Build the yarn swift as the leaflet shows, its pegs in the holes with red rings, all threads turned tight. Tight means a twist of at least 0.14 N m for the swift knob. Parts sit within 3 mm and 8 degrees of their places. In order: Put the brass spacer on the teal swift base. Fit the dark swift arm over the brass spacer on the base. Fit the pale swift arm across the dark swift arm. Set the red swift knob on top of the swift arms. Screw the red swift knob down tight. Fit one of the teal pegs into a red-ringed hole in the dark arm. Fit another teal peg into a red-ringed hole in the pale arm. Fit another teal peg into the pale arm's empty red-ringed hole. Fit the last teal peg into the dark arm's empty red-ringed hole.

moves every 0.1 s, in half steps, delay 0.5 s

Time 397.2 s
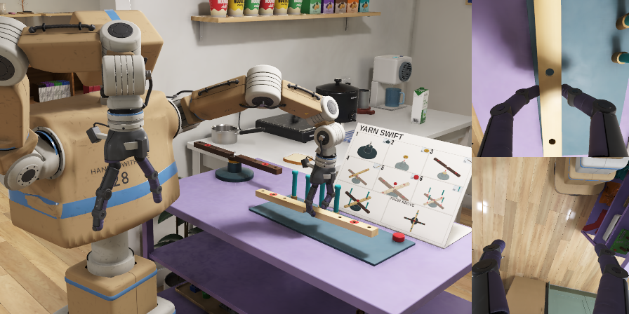C518 R453598472500600500555500584126t500426646i500574647e398532485 L558658623494599508578500562024t500521645i500481646e514564600

L449468594502532501500e506482524
L446470597502532501500e510484532
L447474595504532501500e513488537
L447476595504532501500
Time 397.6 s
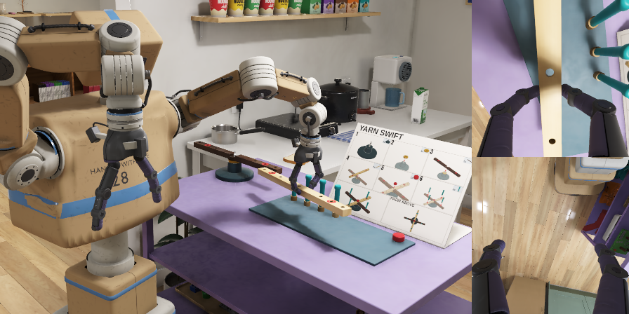C518 R453598472500600500555500584126t500426646i500574647e398532485 L547648644497599510591499540023t500521645i500481646e512559601

L446478597504534501500
L446482597502534501500
L447484595502534501500
L444484597502534501500
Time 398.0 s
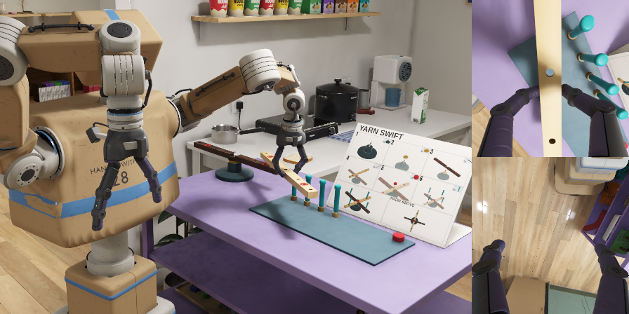C518 R453598472500600500555500584126t500426646i500574647e398532485 L536642664500599511598498518023t500521645i500481646e513555608

L444486597504534501500
L445490595504534501500
L445492595502534501500
L443496594502534501500
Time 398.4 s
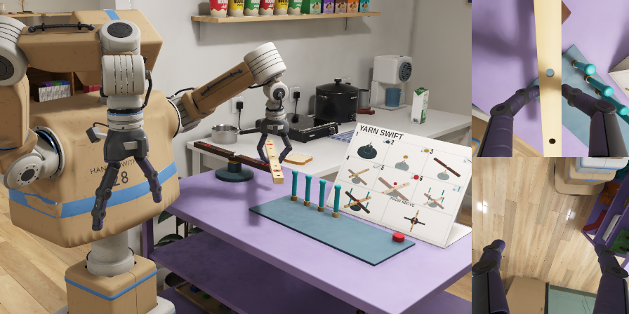C518 R453598472500600500555500584126t500426646i500574647e398532485 L527639682502599512600498497023t500521645i500481646e517553623

L443498594504534501500
L443500594504534501500
L443504594504536499500e464506600
L441510594504536499500
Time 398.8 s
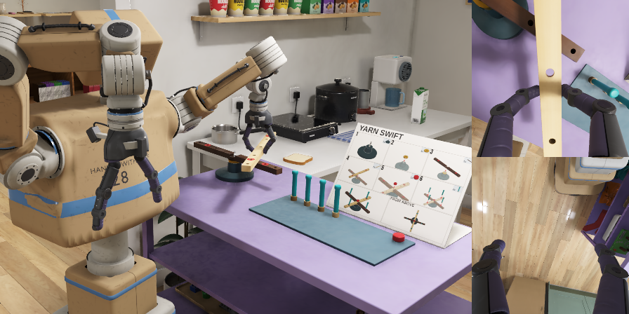C518 R453598472500600500555500584126t500426646i500574647e398532485 L514638705505599511595499469023t500521645i500481646e518551644

L441514592504534501500
L449520577502530501500
L462524560502524499500
L476522535502516499500
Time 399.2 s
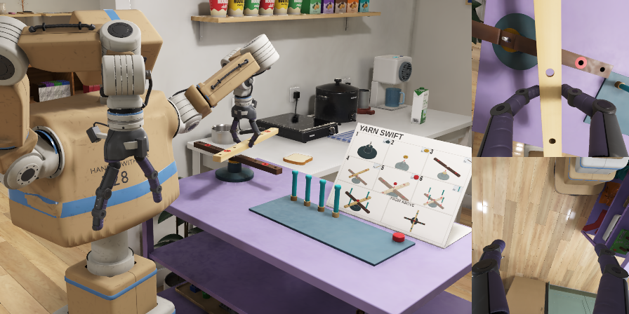C518 R453598472500600500555500584126t500426646i500574647e398532485 L504639723507599511586499449023t500521645i500481646e512552666

L488518513502508501500
L495516505
L498516501
L498516499502500499500
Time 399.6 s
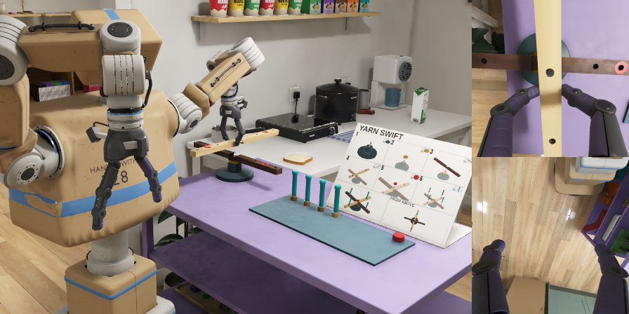C518 R453598472500600500555500584126t500426646i500574647e399532485 L493644741510599510571500430023t500521645i500481646e503558684

L496514499
L496508499
hold
hold
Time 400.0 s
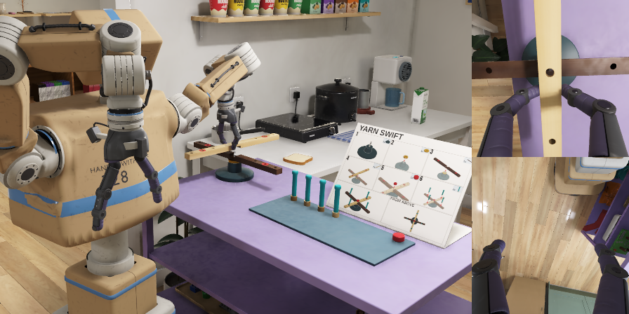C518 R453598472500600500555500584126t500426646i500574647e399532485 L492649742510599510569501428023t500521645i500481646e502561687

hold
hold
hold
L499496498
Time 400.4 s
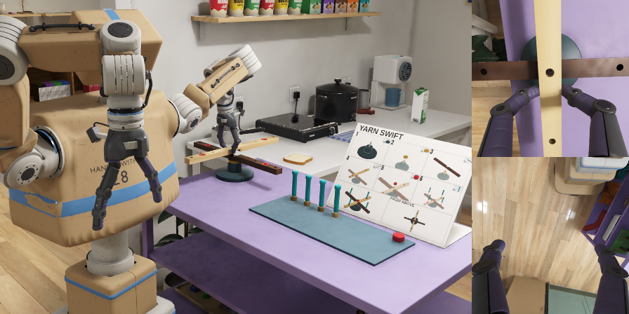C518 R453598472500600500555500584126t500426646i500574647e399532485 L492651742510599511569501428023t500521645i500481646e503562687

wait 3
L496504499498500499500
L496512501
L498516501
L498516499501500498500
L496514499e507518504
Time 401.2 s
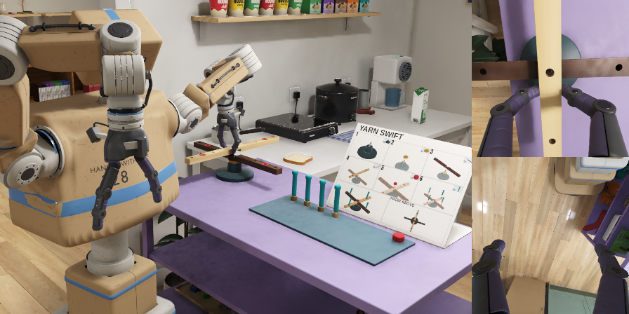C518 R453598472500600500555500584126t500426646i500574647e399532485 L492651742510599511569501428023t500521645i500481646e503562687

L496512499e509522505
L498512499
L498512499
L496508499
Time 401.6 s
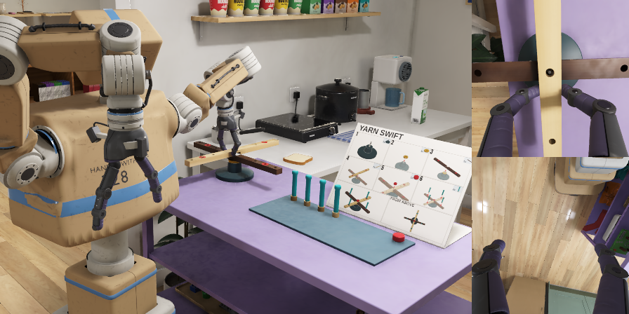C518 R453598472500600500555500584126t500426646i500574647e399532485 L492654742511599510569500428023t500521645i500481646e503564688

hold
hold
hold
Lt500489496i500519493
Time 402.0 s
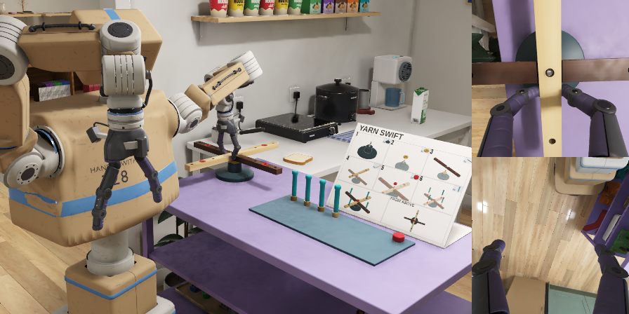C518 R453598472500600500555500584126t500426646i500574647e399532484 L492658742511599510569500428023t500521645i500481646e504568689

Lt500499500i500501500
Lt500502500i500498500
L498498499t500504500i500496500
Lt500506500i500494500
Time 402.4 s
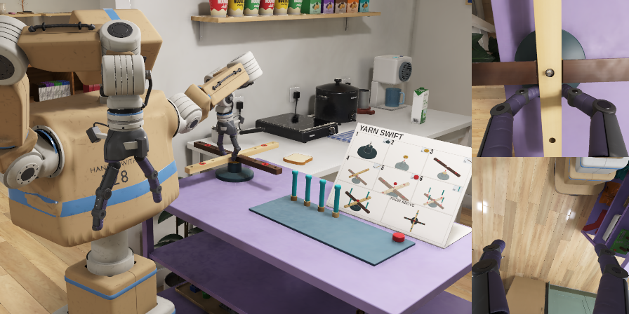C518 R453598472500600500555500584126t500426646i500574647e398532484 L492658742511599511569500428023t500521645i500481646e504568689

Lt500507500i500493500
Lt500503501
Li500497501
L496482499
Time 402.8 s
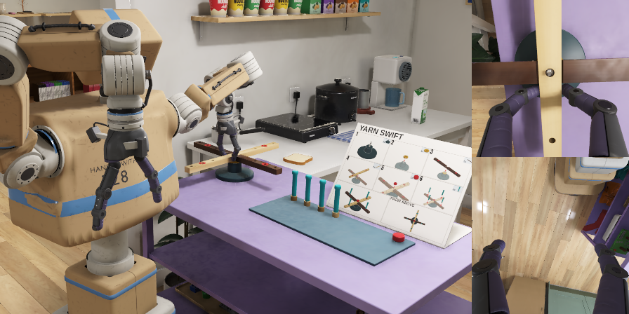C518 R453598472500600500555500584126t500426646i500574647e399532484 L492658742511599511569500428029t500523645i500478646e504568689

L493456496
L492436492500496500500t500503500i500498500
L491430487500490500500
L496434478498480499500
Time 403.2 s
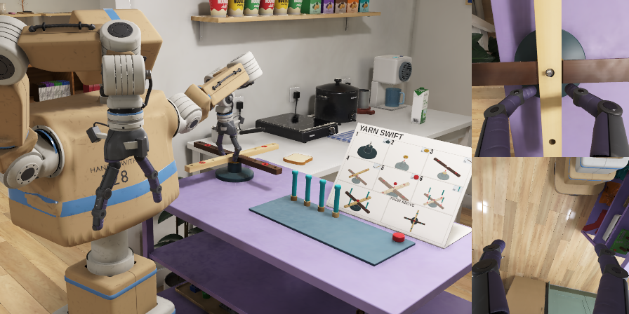C518 R453598472500600500555500584126t500426646i500574647e399532484 L492658742511599510569500428041t500529646i500471646e504568689

L502440463498472501500
L511450447498466501500e518448434
L521460433498462501500e522450421
L527472425498462501500
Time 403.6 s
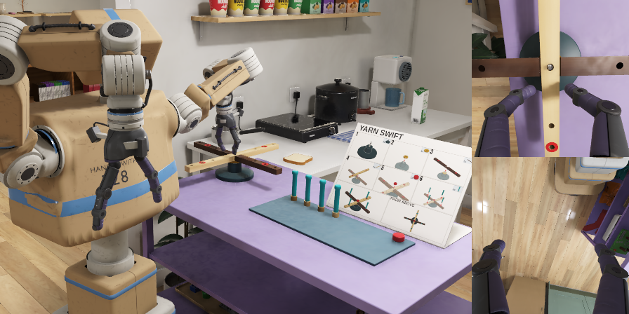C518 R453598472500600500555500584126t500426646i500574647e399532484 L491647740510599511572500430044t500531646i500470647e504562686

L532482422498462501500
L535490425496464501500
L540494424496462501500
L542498424496462501500
